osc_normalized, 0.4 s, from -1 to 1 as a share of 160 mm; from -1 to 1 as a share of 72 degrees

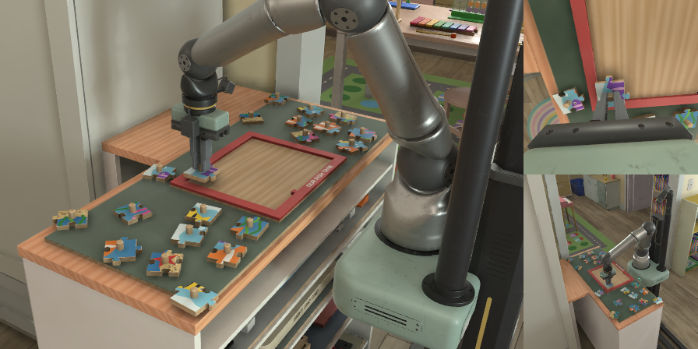R 465 140 56, 0 0 -100, -100 0 0, 11. Base. Camera -223 1082 643, 44 -77 -46, -86 -51 3

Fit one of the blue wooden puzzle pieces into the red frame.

[-0.007, -0.005, -0.020, 0.000, 0.000, 0.000, 1.00, 0.000, 0.000, 0.000]
